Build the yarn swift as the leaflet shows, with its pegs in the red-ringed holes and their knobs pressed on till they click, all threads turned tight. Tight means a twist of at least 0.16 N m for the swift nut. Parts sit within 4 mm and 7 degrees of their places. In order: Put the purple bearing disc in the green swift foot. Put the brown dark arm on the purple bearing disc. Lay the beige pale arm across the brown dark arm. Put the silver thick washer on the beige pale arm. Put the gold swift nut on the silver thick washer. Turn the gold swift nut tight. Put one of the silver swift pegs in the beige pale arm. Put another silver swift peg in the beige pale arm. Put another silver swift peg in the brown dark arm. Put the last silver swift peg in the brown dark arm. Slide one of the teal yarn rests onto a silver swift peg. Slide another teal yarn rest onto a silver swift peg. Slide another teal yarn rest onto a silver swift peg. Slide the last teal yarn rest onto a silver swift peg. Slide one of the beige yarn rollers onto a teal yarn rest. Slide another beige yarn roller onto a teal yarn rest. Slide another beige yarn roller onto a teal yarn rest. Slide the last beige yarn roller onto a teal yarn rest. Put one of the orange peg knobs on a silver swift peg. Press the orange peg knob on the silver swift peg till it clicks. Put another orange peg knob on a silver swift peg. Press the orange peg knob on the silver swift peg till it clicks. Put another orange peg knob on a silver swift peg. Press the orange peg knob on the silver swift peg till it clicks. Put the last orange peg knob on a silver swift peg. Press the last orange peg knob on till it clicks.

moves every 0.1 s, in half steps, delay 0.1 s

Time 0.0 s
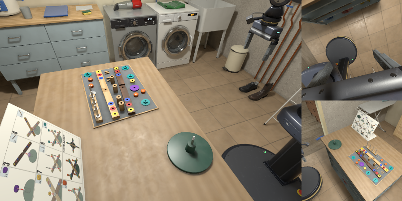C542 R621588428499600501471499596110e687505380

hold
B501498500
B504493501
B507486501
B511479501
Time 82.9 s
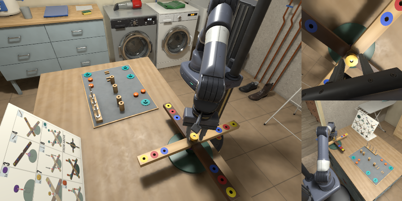C542 R546634342499600499400499496039e565537416

R501498502500394500500
R501498502500394500500
R501498502500394500500
R501498502500394500500
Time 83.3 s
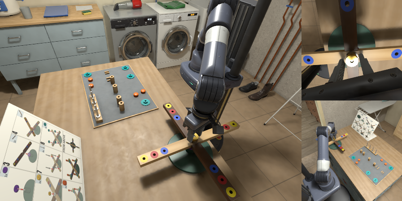C542 R546634342499600499441499419039e565537416

R501498502500394500500
R501498502500394500500
R501498504500392500500
R499500504500394500500
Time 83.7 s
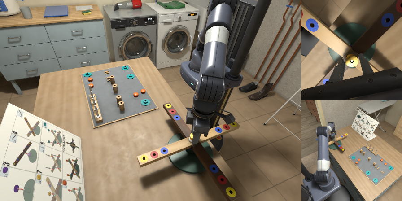C542 R546634342500600499507499400039e565537416

R501498502500394500500
R501498502500400500500
R501500502500422500500
R501500502500452500500
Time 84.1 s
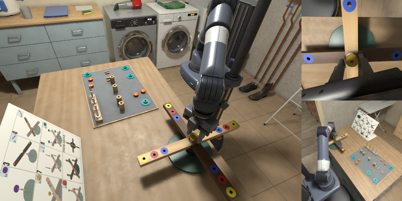C542 R546634342500600500574500433039e565537416

R501500502498478501500
R501498502
hold
R501498502500500500461
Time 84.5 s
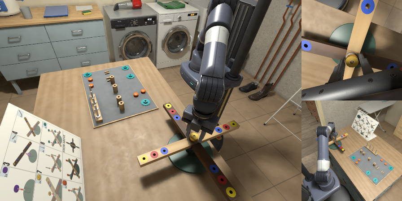C542 R546634342500600499583500445039e565537416

hold
hold
hold
hold
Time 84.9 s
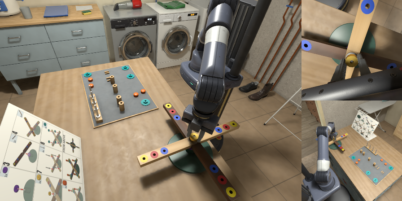C542 R546634342500600499584500445031e565537416

hold
R501498502500546500500
R501498502500592500500
R499498502500606500500
R499498502499608498500
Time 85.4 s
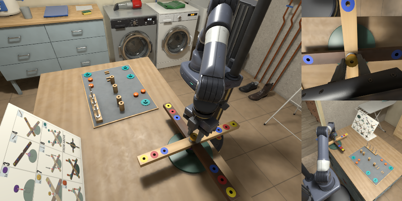C542 R546634342500600499544499410031e565537416

R499498502500610500500
R499498502500610500500
R499498504500610500500
R499498504500610500500
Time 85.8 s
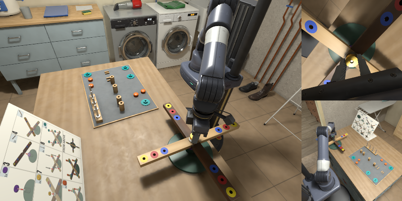C542 R546634342500600499454499411031e565537416

R499498504500610500500
R499498504500608500500
R499498504500606500500
R499498504500608500500
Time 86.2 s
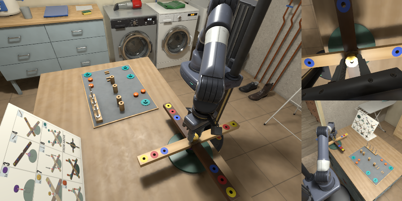C542 R546634342500600499407499463031e565537416

R499498504500610500500
R499498504500608500500
R499498504500608500500
R501498504500606500500
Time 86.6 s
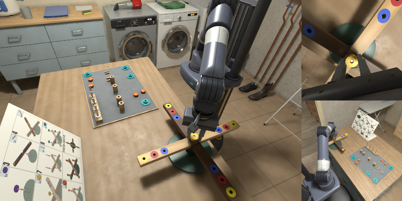C542 R546634342500600499415500552031e565537416

R501498504500608500500
R501498504500610500500
R501498504500608500500
R501498504500606500500
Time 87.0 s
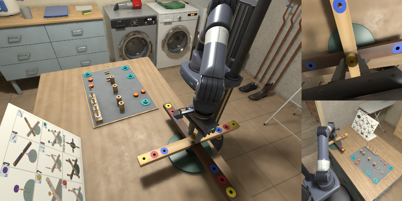C542 R546634342500600499471500596031e565537416

R501498504500608500500
R501498504500610500500
R501498504500610500500
R501498504500608500500
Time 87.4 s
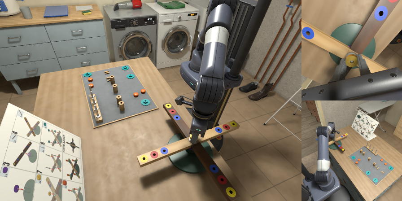C542 R546634342500600499559501581031e565537416

R501498504500608500500
R501496504500608500500
R501496504500610500500
R501496502500602500500
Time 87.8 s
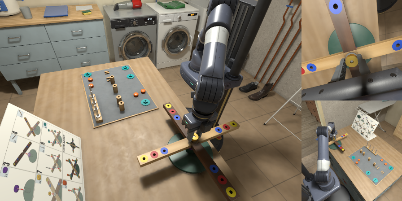C542 R546634342500600499597500522031e565537416

R501496502500562500500
R501496502500522500500
hold
hold
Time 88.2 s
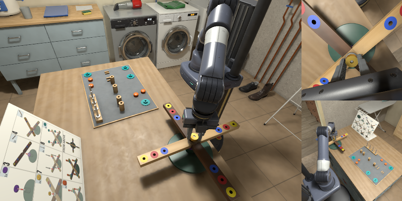C542 R546634342500600500600500494031e565537416

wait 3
R501494502
hold
hold
R501494502500500500510
R501494502500500500508
hold
hold
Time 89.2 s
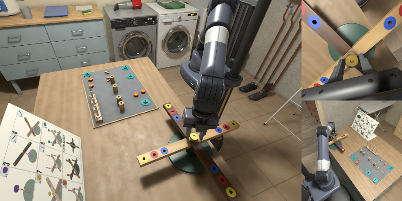C542 R546633342500600499600500494039e565537416

R501500502500476500500
R501500502500432500500
R501500502500404500500
R501498502500396500500
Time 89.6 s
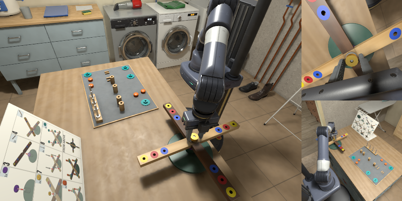C542 R546634342500600500593500537039e565537416

R501498502500396500500
R501498502500394500500
R501498504500394500500
R501498504499394498500
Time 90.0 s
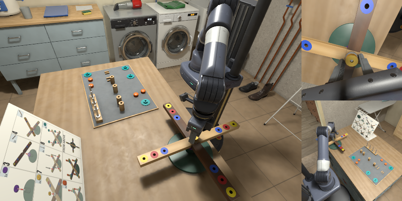C542 R546634342499600500538500592039e565537416

R501498502499394498500
R499498502500396500500
R501498502500396500500
R501498502500396500500
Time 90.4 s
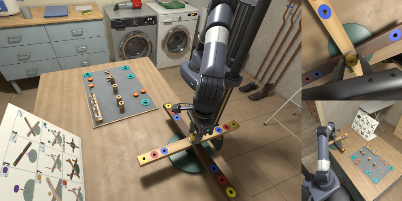C542 R546634342500600500460500592039e565537416

R501500502500394500500
R501500502500394500500
R501498502500394500500
R501498502500396500500
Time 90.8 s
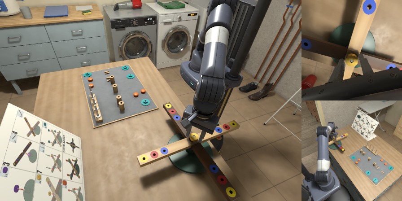C542 R546634342499600500407500536039e565537416

R501498502500394500500
R501498502500392500500
R501498502500394500500
R501498502499394498500
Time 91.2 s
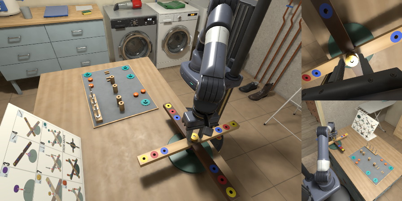C542 R546634342499600500410499456039e565537416

R501498502499396498500
R499498502498396501500
R501498502498396501500
R501498504500392500500
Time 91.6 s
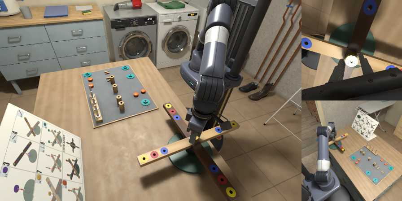C542 R546634342500600499477499403039e565537416

R501498504500394500500
R501498502500394500500
R501498502500394500500
R501500502498392501500
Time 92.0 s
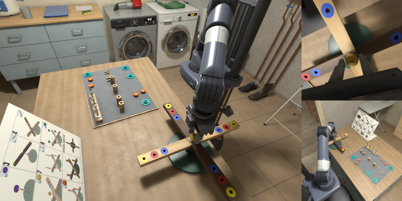C542 R546634342500600500554500416039e565537416

R501500502498410501500
R501500502500436500500
R501500502500466500500
R501498502500486500500
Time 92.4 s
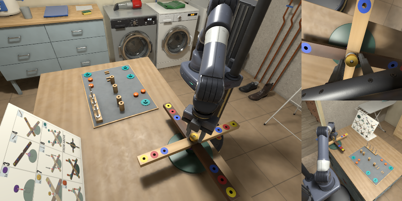C542 R546634342500600499583500444039e565537416

hold
hold
R499500502500502500461
hold
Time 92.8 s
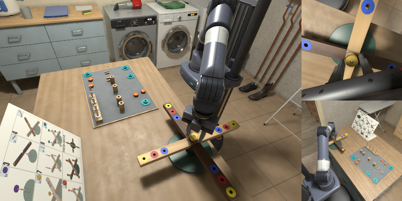C542 R546634342500600500584500446037e565537416

R501498502
hold
hold
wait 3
R501498502498546501500
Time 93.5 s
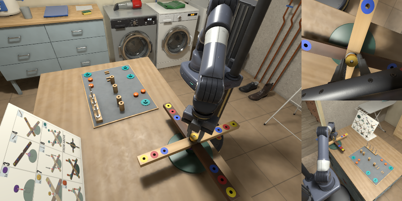C542 R546634342500600500581500442031e565537416

R501498502498590501500
R501498502500608500500
R501496502500608500500
R501496502500610500500
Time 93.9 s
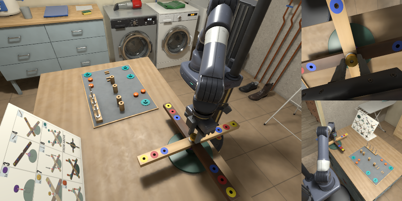C542 R546634342500600499514499401030e565537416

R501496502500608500500
R501496502500606500500
R501496502500608500500
R501496502500610500500
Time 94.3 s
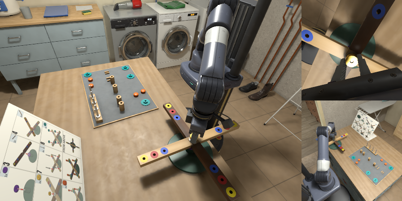C542 R546634342500600499446499416030e565537416

R501496502500610500500
R501496502500608500500
R501496502500608500500
R501496502500608500500
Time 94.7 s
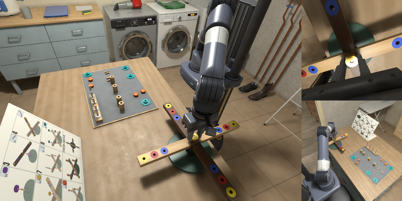C542 R546634342500600499401499483030e565537416

R501496504500608500500
R501496504500610500500
R501496504500610500500
R501496504500610500500
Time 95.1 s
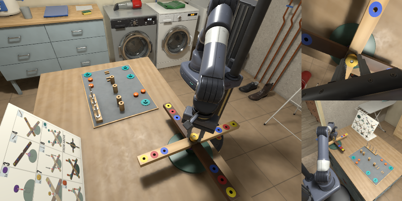C542 R546634342499600499420500560030e565537416

R501496504500610500500
R501496504500608500500
R501496502500608500500
R501496502500608500500
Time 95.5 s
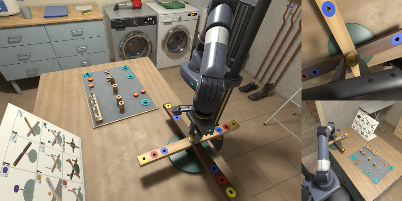C542 R546634342500600500490500600030e565537416

R501496502500608500500
R501496502500608500500
R501496502500608500500
R501496502500610500500
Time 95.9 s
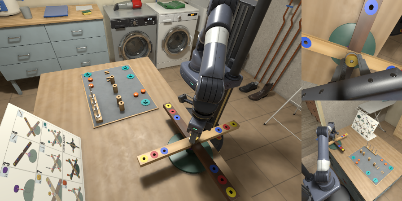C542 R546634342500600500566500575030e565537416

R501496502500610500500
R501496502500608500500
R501496502500600500500
R501494502500562500500
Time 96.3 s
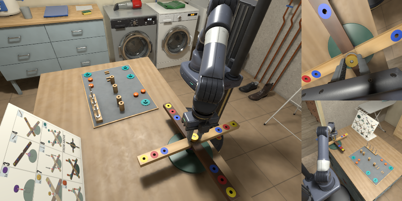C542 R546634342500600500600500499030e565537416

R501494502500522500500
hold
hold
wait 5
R501492502500500500510
